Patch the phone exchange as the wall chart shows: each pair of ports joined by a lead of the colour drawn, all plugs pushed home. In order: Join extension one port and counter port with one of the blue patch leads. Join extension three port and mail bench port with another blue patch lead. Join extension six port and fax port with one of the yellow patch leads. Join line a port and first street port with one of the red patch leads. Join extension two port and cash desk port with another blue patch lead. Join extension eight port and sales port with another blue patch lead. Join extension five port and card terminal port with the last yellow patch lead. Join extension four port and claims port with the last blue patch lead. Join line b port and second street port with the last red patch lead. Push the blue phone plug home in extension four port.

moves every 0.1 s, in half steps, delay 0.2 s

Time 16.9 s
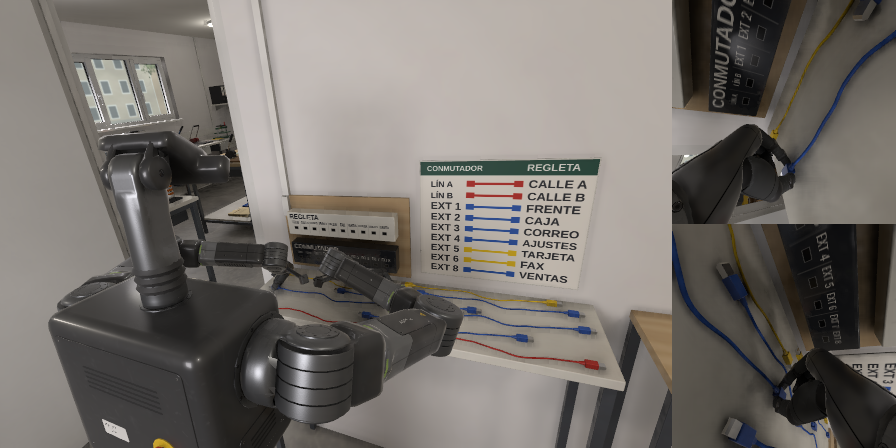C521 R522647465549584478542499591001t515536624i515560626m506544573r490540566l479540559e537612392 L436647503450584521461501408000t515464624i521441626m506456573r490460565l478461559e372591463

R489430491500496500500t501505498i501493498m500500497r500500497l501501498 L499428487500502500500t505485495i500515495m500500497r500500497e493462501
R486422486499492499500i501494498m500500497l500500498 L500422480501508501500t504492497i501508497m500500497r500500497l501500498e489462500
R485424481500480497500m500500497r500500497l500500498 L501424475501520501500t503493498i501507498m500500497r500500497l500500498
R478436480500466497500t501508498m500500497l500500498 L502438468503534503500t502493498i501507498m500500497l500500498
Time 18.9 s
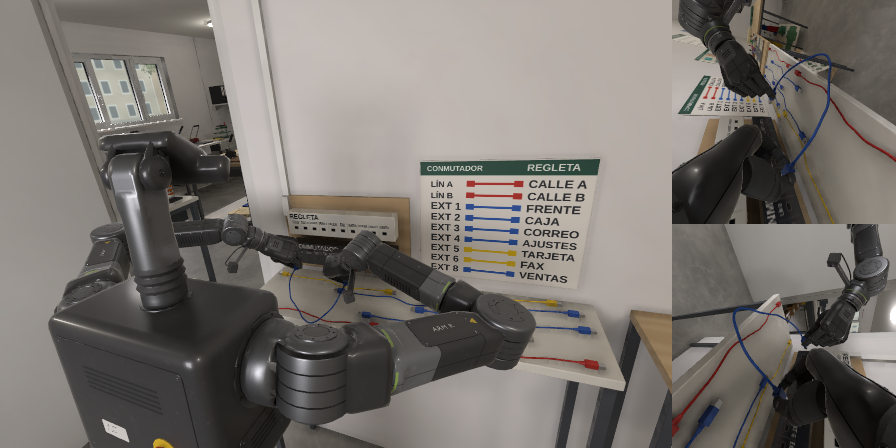C521 R495623459526577559409500541002t515536624i515560626m506545563r490543556l478542551e557600369 L458623488525578557408500539002t516465624i516440626m506455563r490457556l478458551e348577457

Rt501507498i501493498 L530520555
Rt501509498i501492498 L522516540499500501500t501486495i502514495
Rt501510497i501490497m500500499r500500499 L515506524t502483494i503517494
Ri502489497l500501499 L507502510t501487496i502514496
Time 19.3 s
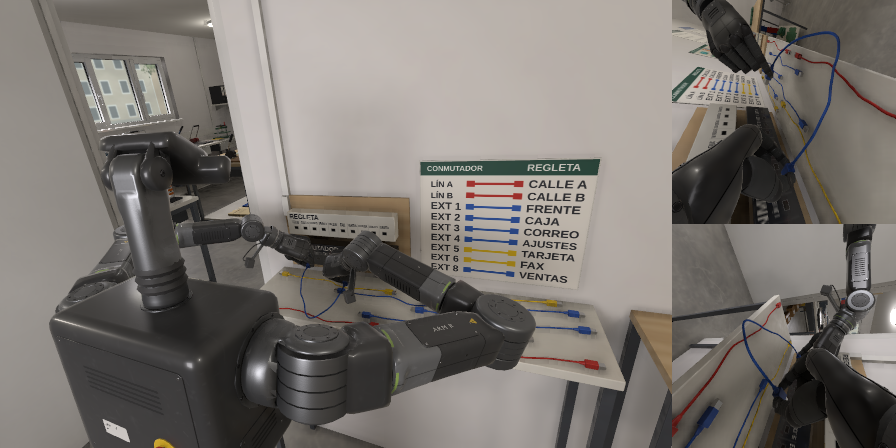C521 R495623460526577559409500541003t515535624i516560626m506545564r490542557l479541552e557600369 L465628499525580555409500541002t516464624i516440626m506455563r490457556l478458551e358580461

Ri502490497 L503500503t501491498i502509498
Rt501508498r500501499 Li501509497
Ri501491497 Lt500492497i501509497
Lt501494498i501508498m500500501r500500501
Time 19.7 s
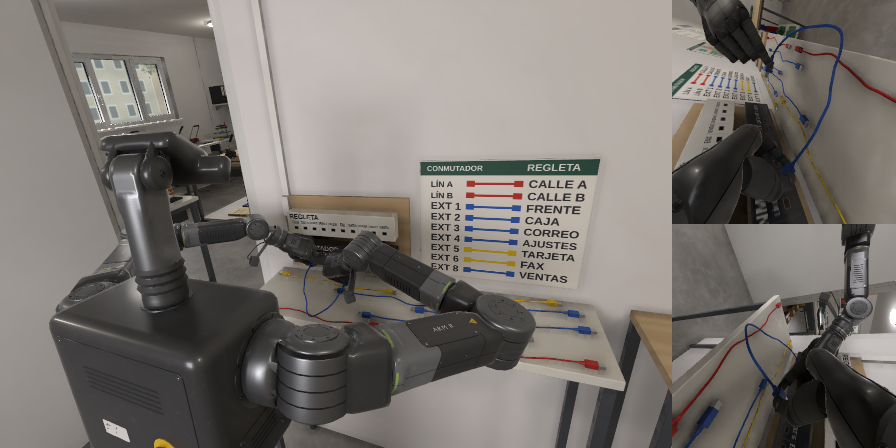C521 R495623460526577559409500541002t515536624i516560626m506545563r490542557l478542551e557600369 L467629503524580555409500541002t516464624i515440626m506455563r490457556l478458551e362581462

Rt501508498i501492498 Lt500494498i501506498m500500502l501501501
Ri501493498m500500501r500499501l500499501 Lt500492498i501508498r500500502l501501502
L501498501t501487496i502514496
Rt501506498 L503498506500502500500t502484494i503517494r499500500l501500500
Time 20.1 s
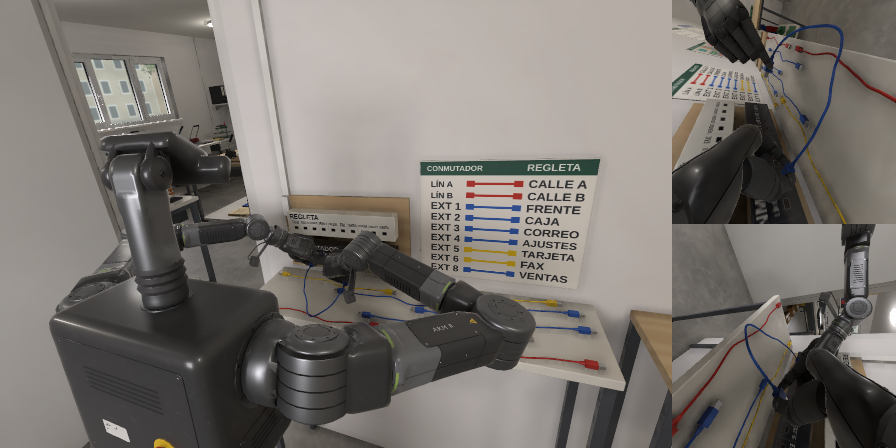C521 R495623460526577559409500541002t515535624i516560626m506545563r490543556l478542551e557600369 L467629503524580555409500541002t516465624i516439626m506455564r490458557l478458552e362582462

Ri501493498m500499501r500500501l501500501 L507500507499504499500m500500499r500500499l500500499
Rt500506498 L508500509t502483494i503517494
Rm500500502r500500501 L508500509501502499500t501483494r500499499
Rt500507498m500500501 L508498509m500500499r500499499l500499499
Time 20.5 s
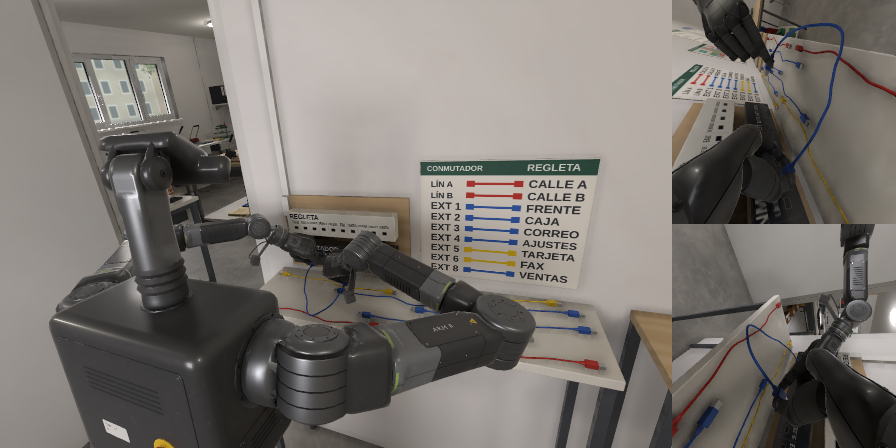C521 R495623460526577559409500541002t515535624i516561626m507544565r490542558l478541552e557600369 L468630505526580554409501542001t516464624i516440626m506455564r490458557l478459552e363582462

Ri501492498 L508500506
L506498506501502499500
L500496508504504499500
L498496513506506497500t501479492i503520492
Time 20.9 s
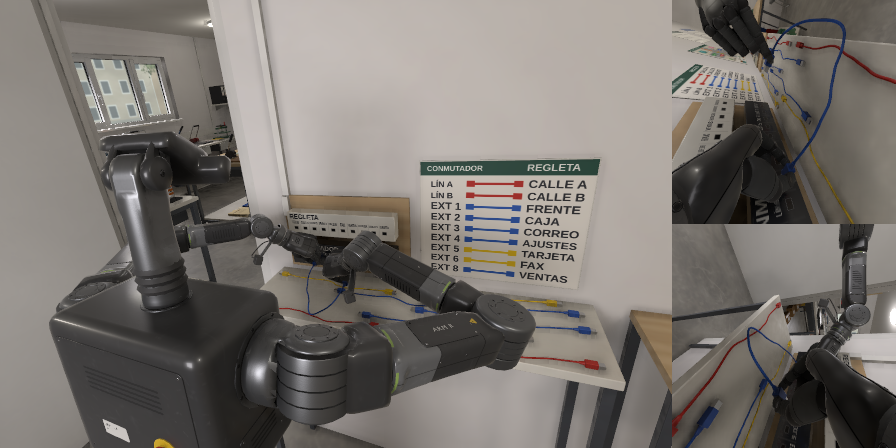C521 R495623460526577559409500541002t515535624i516561626m507544566r490542558l479541553e557600369 L470630506526580554410500543001t516464624i516440626m506455563r490457556l478458551e365583463

L498496513506508497500t501476490i504523490
L497496511506506497500t502473488i505527488
Rt501506498i501493498 Lt502470486i506530486
Ri501494498l500500501 Lt503468484i507533483
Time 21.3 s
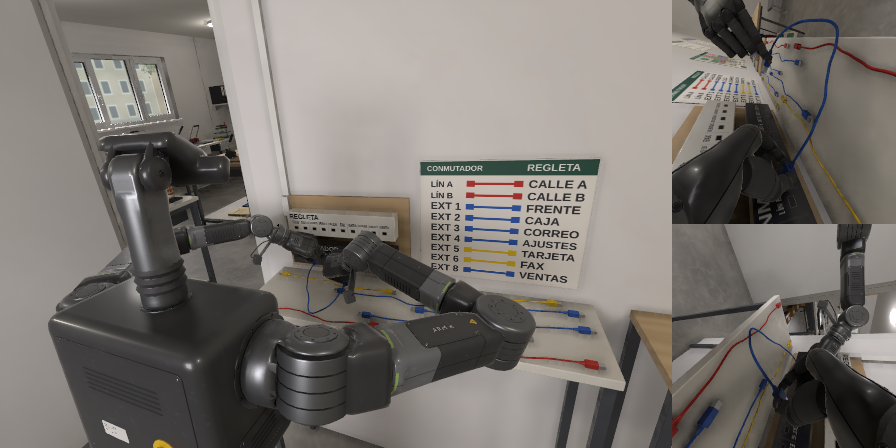C521 R495623459526577559409500541002t515535624i515560626m507544566r490542558l479541553e557600369 L470629508530578555412500547001t517463624i515440626m506455563r490457556l478458551e365585463

L497498506501500499500t503467483i507534482
Rm500500501
Rt500508498i501492498 Lt502467483
Rt500509497i501490497m500500499r500500499l500500499
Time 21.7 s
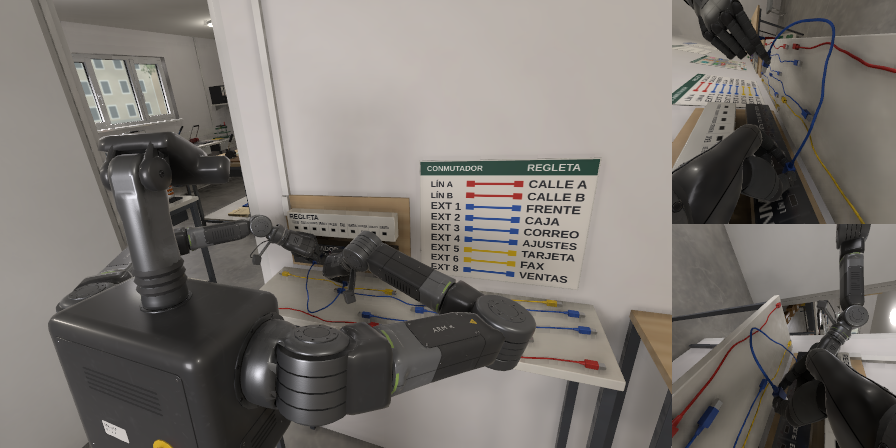C521 R495623459526577559409500541002t515535624i516561626m507544566r490542558l478541553e557600369 L470629508531577556412500548000t517463624i516440626m506455563r490457556l478458551e365586463

Rm500501498r500501498l500500498 L500498506
Rm500500497 L500498508506498497500
Rt501508498m500501498l500501499 L501500513510498496500
L502502517513500493500
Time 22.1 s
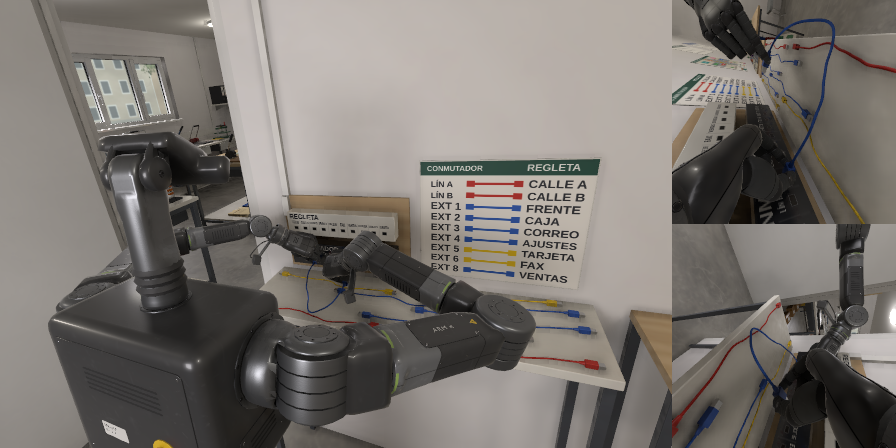C521 R495623459526577559409500541002t515536624i515561626m507545565r490543557l478541552e557600369 L470629508531577556412501548000t517463624i516440626m506455563r490457556l478458551e365586463

L504500521511500495500
L505502526509498495500
Ri502491498 L504502524
hold
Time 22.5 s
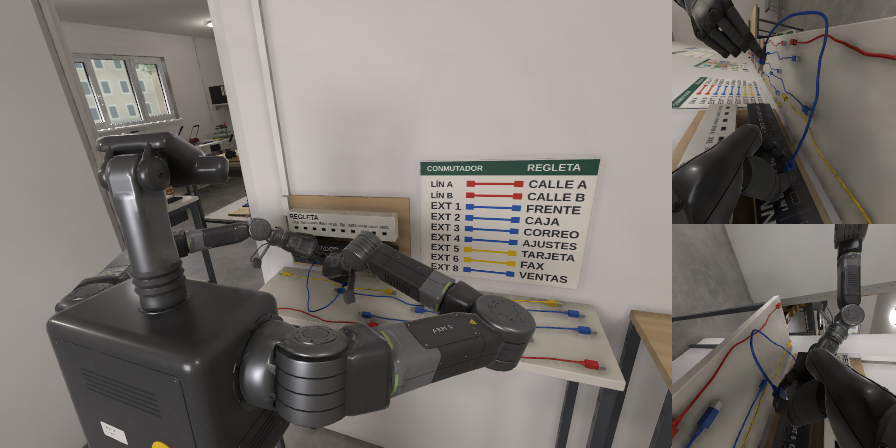C521 R494623459526577559409500541003t515535624i515560626m507545563r490543557l478542552e557600369 L470629509534572560413500549000t518462624i516440626m506455563r490457556l478458551e364587462

Ri501492498 L502502520503498500500
Rt501507498m500499501l501499500 Lt501469484i507536481
Rt500505499i500493498r500499501l501499501
Ri501494498m500499502
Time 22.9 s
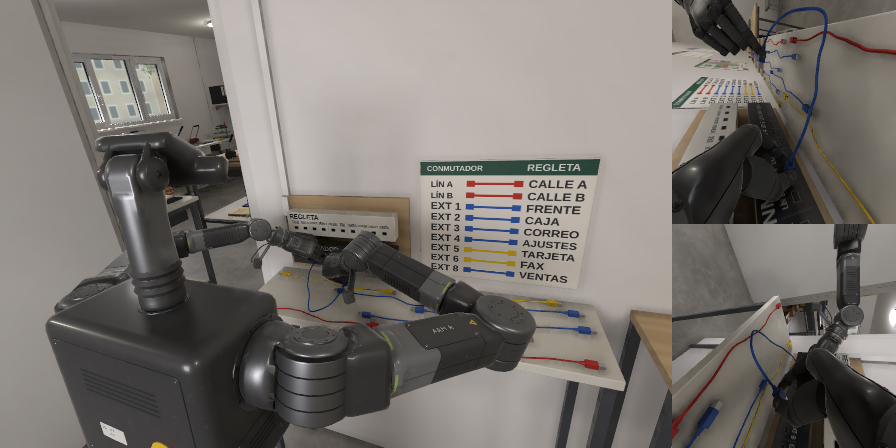C521 R494623459526577559409500541002t515536624i516560626m507545563r490543557l478542552e557600369 L471629510534571561413500549000t519462623i516440626m506455563r490457556l478458551e364588462

Ri501495498m500500502r500499502l501499502 L501502516t500476489i505528487
Rt501505499m500500503r500499502 L500502511t499491497i501510497e500494500
L500502506t500501500i500499500e497492500
Rt501506498i501494498r500500501l500500501 L500500497i500499500e493492498
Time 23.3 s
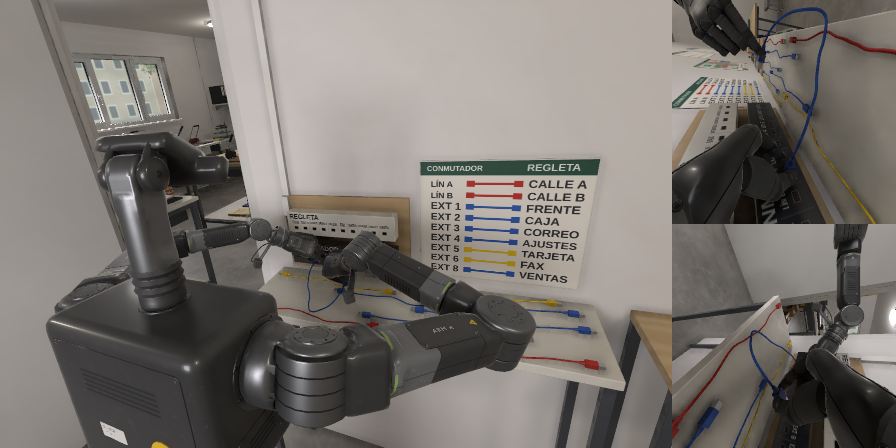C521 R495623459526577559409500541003t515535624i516561626m507544565r490542558l479540553e557600369 L471629510534571561413500549000t520462623i516439626m506455563r490457556l478458551e364588462

R500500500t500507498i501493499 L499500490t500502500i500499500
Ri501493498m500500499 L497498489t500502500i500499500
Rt500508498i501491498r500500499l500501499 Lt500503500i500497500
Rt500507498i501492498m500500498r500501498 Lt500503500
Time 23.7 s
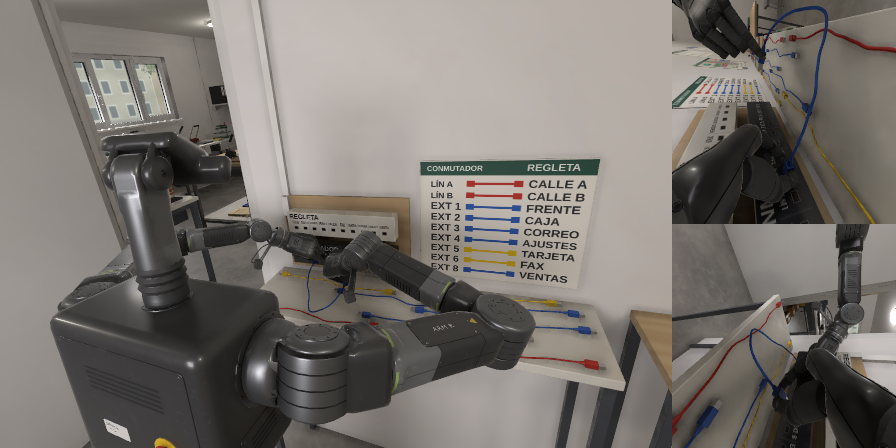C521 R495623460526577559409500541002t515535624i516561626m507544567r490542560l479540554e557600369 L471629510534571562412500548003t519464624i516437626m506455563r490457556l478458551e364586462

Ri501493498 Li500499500
Rt501505498i501494498 Lt498502500m500500502r500500503l500500502
Ri501495498m500500501r500499501 Lt497502500m500501507r500502506l501502505
Rm500500502l501499501 L500498497i500501499m500501505r500501504l501503505
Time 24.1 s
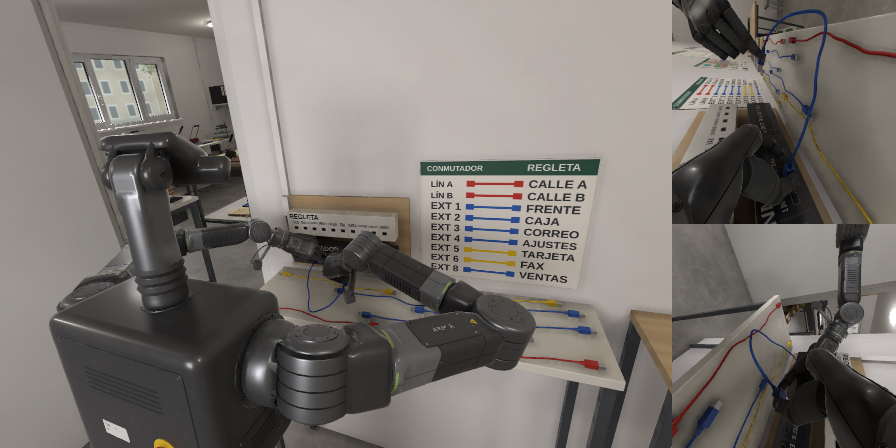C521 R495623459526577559409500541002t515535624i516561626m507544565r490542558l478541553e557600369 L470629509534571562412500548008t519468624i516434626m506455563r490457556l478458551e363586462

Rt500507498i501494498 L499494496t498501501m500502505r500503504l501502505
Rt500509497i501490497m499500500 L499490493m500502504r500501504l500500503
Rt500511497i501489497m500500498r499501498l500501499 L492480486i499501500m500501504r500502503l500500502
Rt501511497i502488497m500500497l500501498 L485468476t499500500r500500502l500500502
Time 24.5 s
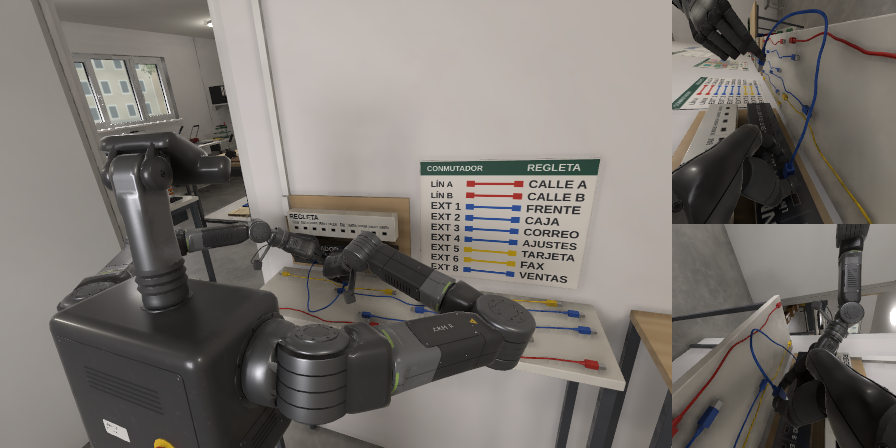C521 R495623460526577559409500541002t515535624i516561626m507544567r490541559l479540554e557600369 L470629509534571562412500548008t516470624i516436625m507457569r490459562l479461557e363586462

L473456460m500499502r500500502
R499496499i502489497m500501498r500501498l500501498 L460454441
R491488503t501509497i501491497 L442456433500496500500e431464474
R479474509t501507498i501492498 L427460437497490500500m500499501
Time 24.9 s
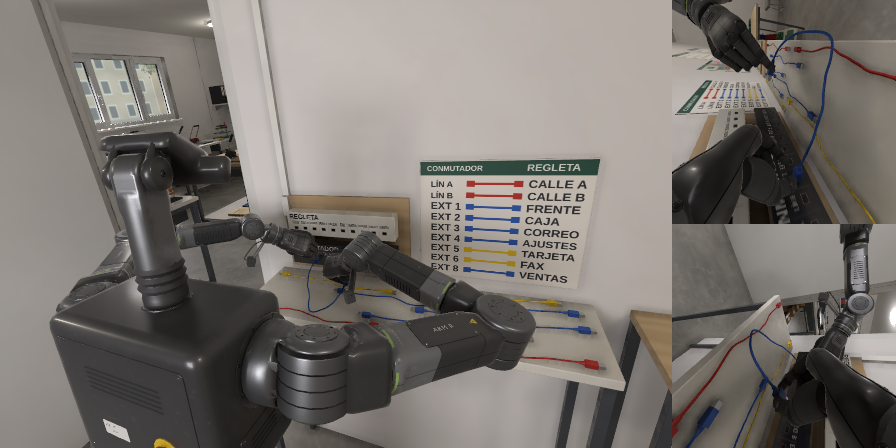C521 R495623460526577559409500541002t515536624i516560626m507544564r490542557l478541552e557600369 L468624505534571562412500548008t515470624i515436626m507458572r490460565l478461559e358583461

R461454517t501506498i501493498 L411464450496484501500
R447436526i501494498m500499501r500499501l501499501 L396470461494476503500
R438424531m500499502r500499502l501499502e466454574 L392474470494470503500
R435420534m500499503e459448575 L390476475491468503500
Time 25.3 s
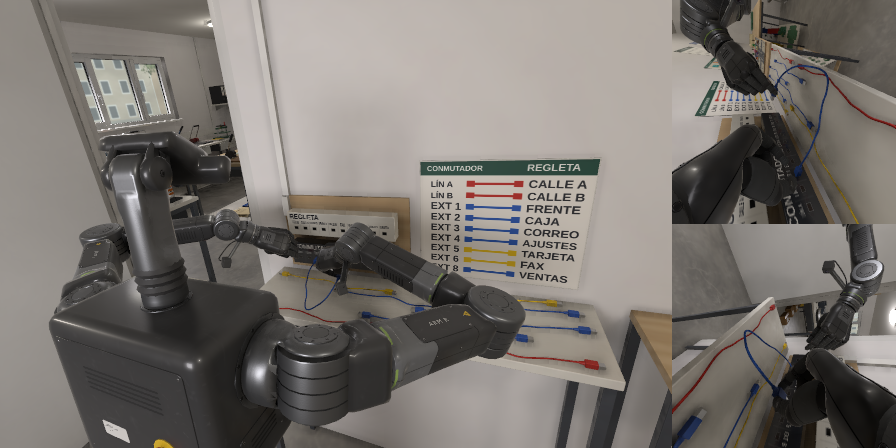C521 R489617462526577559409500541003t515535624i516560626m507545563r490543556l478542551e555599374 L451615492529572564409500540008t515470624i515436626m507457574r490460566l478460559e343577454

R435420534500498500500i500493498r500500502 L390474475491468503500
R438424534t501508498i501491498m499500500r500500501 L393474475494468503500
R449438540i501491497r500500499l500500499 L407478478494472503500
R470460550499500501500m500501498r500501498 L430482484494480503500
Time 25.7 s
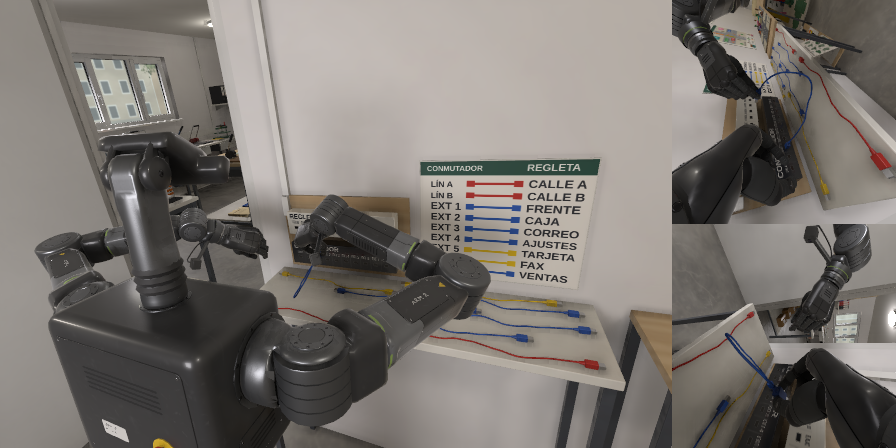C521 R476601470526577559408500540002t515535624i516561626m507544566r490542558l479541553e547589389 L428610487514575565402501519008t515470624i515436626m507457574r490460566l478460559e326577442

R496488559t501509497 L461488491497488503500
R517512570497500503500t501511497i501490497m500501498l500501499 L485494495
R526526574496500501500t501513496i502488497
R528530576496500501500t501515495i502485495r500500499
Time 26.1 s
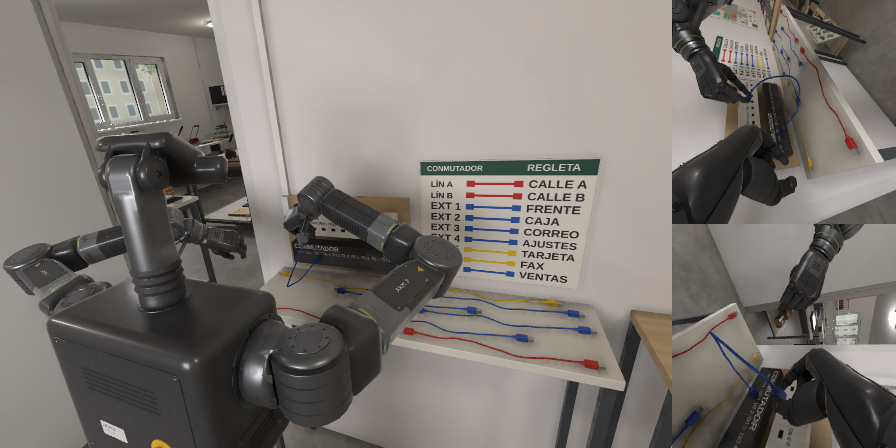C521 R471595479525578558408500540002t515535624i516560626m506545564r490543557l478541552e538583398 L415608484505577564400501507008t515470624i515436626m507457574r490460566l478460559e316578432

R521524563t502516494i503483494
R516518548499500501500t502515495i503484494
R512508530t501513495i502486495
R508502514t501508497i501491497m500500499
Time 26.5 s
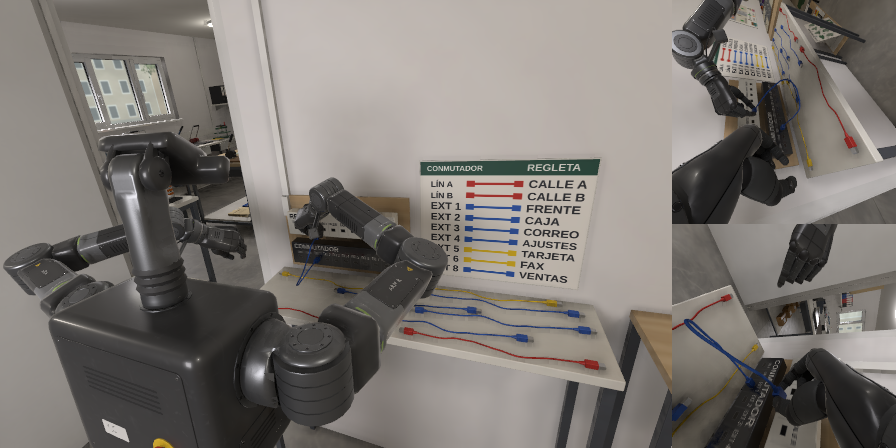C521 R476601495524580555408500540002t515536624i516560626m506545563r490543556l478542551e533586403 L414608484504577564400500506008t515470624i515436626m507457574r490460566l478460559e316578431

R503498503t501505499i501494499m500499500
Rt501506498m500499502r500500501l501499501
R500498497t501508498i501493498
Rt501507498
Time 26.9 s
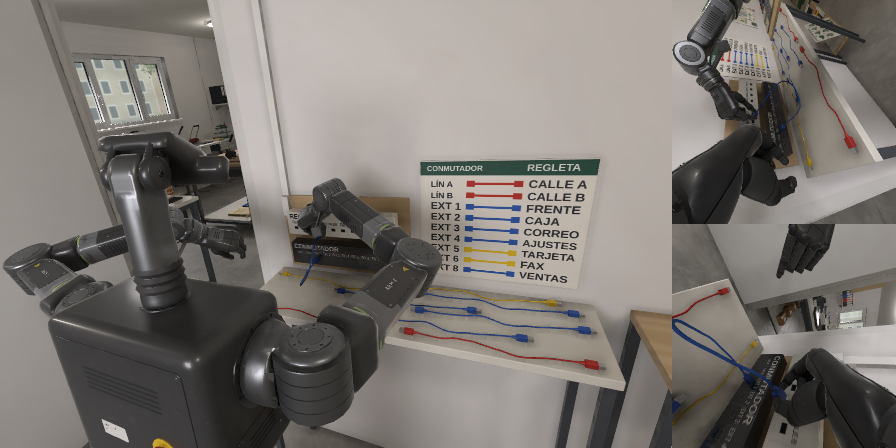C521 R477602499524580555408500540003t515535624i516560626m506545563r490543556l478542551e530586405 L414608484504577564400500506008t515470624i515436626m507457574r490460566l478460559e316578431

Rt501505499i501494498m500500501r500499501l500500501
Ri501495498m500500502r500499502
Rt501506498i501494498l500500501
Rt501507498
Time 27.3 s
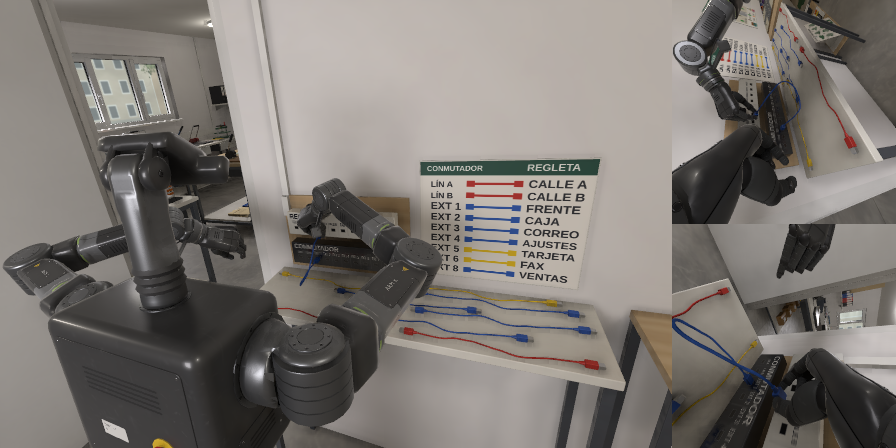C521 R477602499524580555408500540002t515535624i516560626m506544565r490542557l479541552e530586405 L414608484504577564400500506008t515470624i515436626m507457574r490460566l478460559e316578431

R504498496t501508497i501493498 L502498496
Rt501509498i501491498m500500499r499501499
Rt501510497m500500498r499501498l500500499
Ri501490497m500500497l500501498
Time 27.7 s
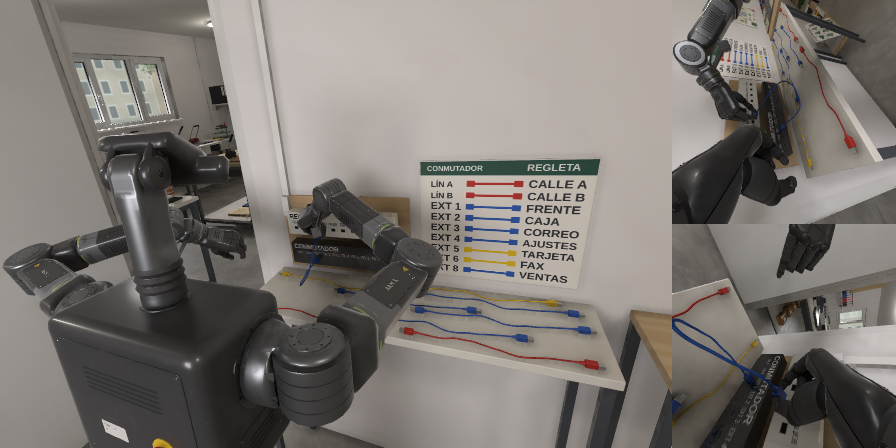C521 R477602498524580555408500540002t515535624i516561626m506544567r490542559l478541553e531586405 L414608484504577564400500506008t515470624i515436626m507457574r490460566l478460559e316578431

Rt501509497m500501498r500501498
Rr500500499
R501496501503502503500t502514495i502486495
R503494506503502506500t502517494i502484494
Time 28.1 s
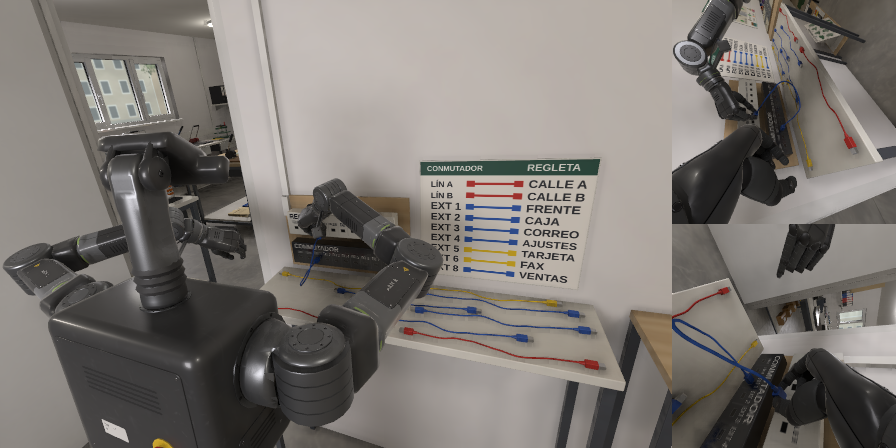C521 R477602498524580555408500540002t515536624i516560626m506545564r490543557l478542551e531587404 L414608484504577564400500506008t515470624i515436626m507457574r490460566l478460559e316578431

R504494510504502507500
R504496513503502506500m500500499r500501499
R502498514503502503500
R503500511
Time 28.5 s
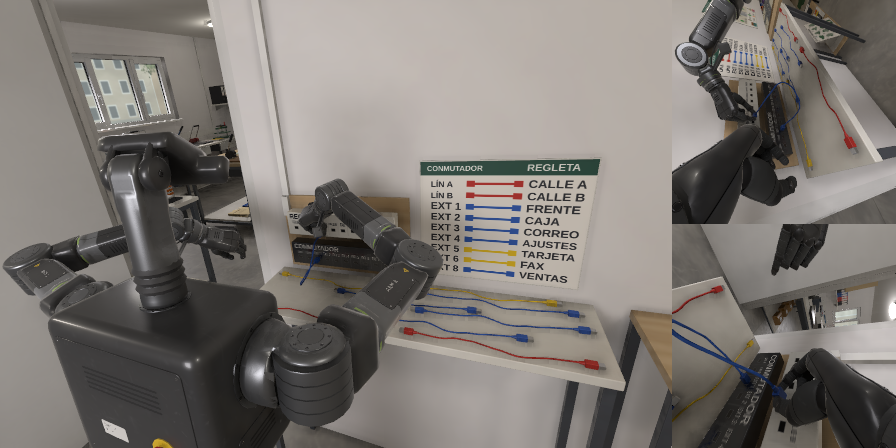C521 R478602500522580556409496541002t515536624i515560626m506545564r490542557l478542551e531587404 L414608484504577564400500506008t515470624i515436626m507457574r490460566l478460559e316578431

R503500509
R504498507503498500500
R507496507504496499500
R510494504506494497500t502518493i503483494
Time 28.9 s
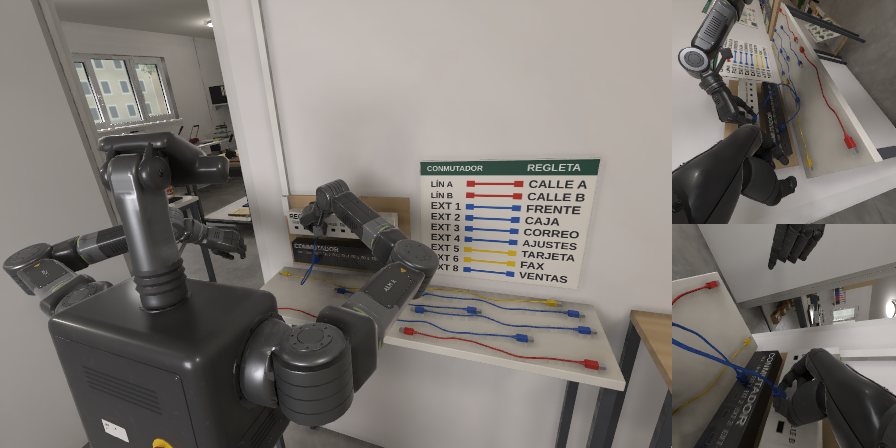C521 R478602503522580556409495542002t515536624i516560626m506545563r490543556l478542551e529588405 L414608484504577564400500506008t515470624i515436626m507457574r490460566l478460559e316578431

R513494505506492497500t502522491i504479492 L503498497
R513496505507494499500t502525490i505476490
R510496502504496499500t502527488i505472487
Rt502530486i506469485
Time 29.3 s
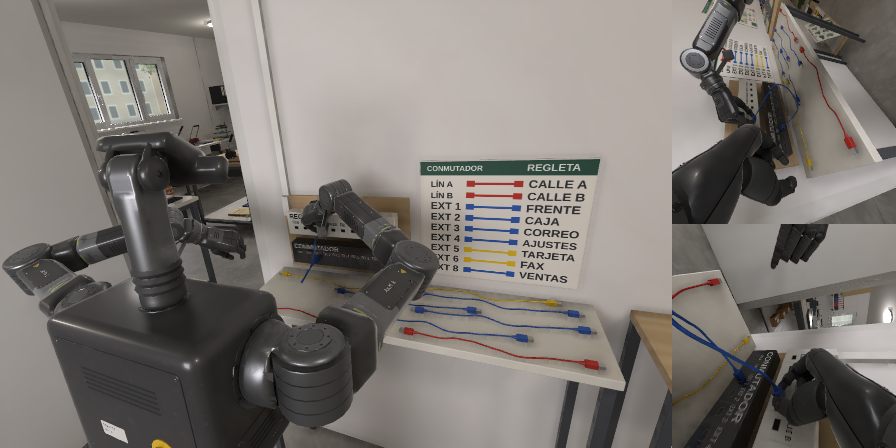C521 R479602504520578559408495538001t516536624i516560626m506545563r490543556l478542551e529588405 L414608484504577564400500506008t515470624i515436626m507457574r490460566l478460559e316578431

Rt503533483i507466482
R507498502
hold
R508498503503502500500t502532484
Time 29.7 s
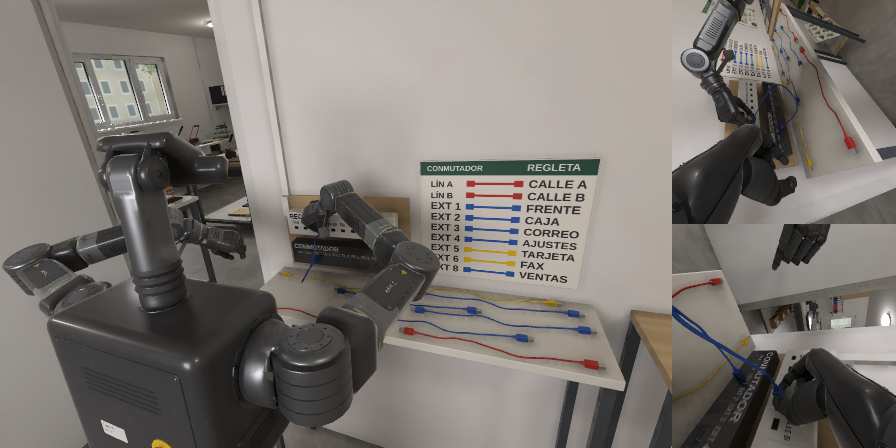C521 R479601504519577561407495536000t517537624i516560626m506545563r490543556l478542551e529589405 L414608484504577564400500506008t515470624i515436626m507457574r490460566l478460559e316578432

R508498506507502499500
R511498509510502496500
R514500512511500495500
R517500515510500496500
